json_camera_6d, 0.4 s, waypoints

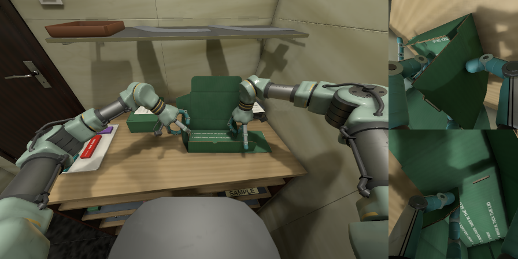R 219 14 669, 0 74 68, -84 37 -40, 72, tips 0 -6 143, 100 58 124, -7 6 138. L -35 0 598, 64 52 56, -76 51 40, 42, tips 0 29 133, 25 -14 132, -25 -15 133. Base. Head 0 43. Camera 517, 0 -73 -69
{"right": {"position": [0.219, 0.014, 0.669], "rotation": [0.547, 0.568, -0.614, -0.837, 0.368, -0.405], "gripper": 0.072, "thumb": [0.000, -0.006, 0.143], "index": [0.100, 0.058, 0.124], "middle": [-0.007, 0.006, 0.138]}, "left": {"position": [-0.035, 0.000, 0.598], "rotation": [0.076, 0.684, -0.725, -0.761, 0.510, 0.401], "gripper": 0.042, "thumb": [0.000, 0.029, 0.133], "index": [0.025, -0.014, 0.132], "middle": [-0.025, -0.015, 0.133]}, "base": [0.000, 0.000, 0.000], "head": [0.001, 0.751]}

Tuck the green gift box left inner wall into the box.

{"right": {"position": [0.219, 0.016, 0.670], "rotation": [0.547, 0.566, -0.616, -0.837, 0.369, -0.404], "gripper": 0.057, "thumb": [0.000, 0.001, 0.138], "index": [0.101, 0.059, 0.123], "middle": [0.002, -0.001, 0.132]}, "left": {"position": [-0.005, 0.021, 0.619], "rotation": [0.082, 0.686, -0.722, -0.870, 0.403, 0.284], "gripper": 0.042, "thumb": [0.000, 0.029, 0.133], "index": [0.026, -0.015, 0.132], "middle": [-0.025, -0.014, 0.132]}, "base": [0.000, 0.000, 0.000], "head": [0.001, 0.751]}
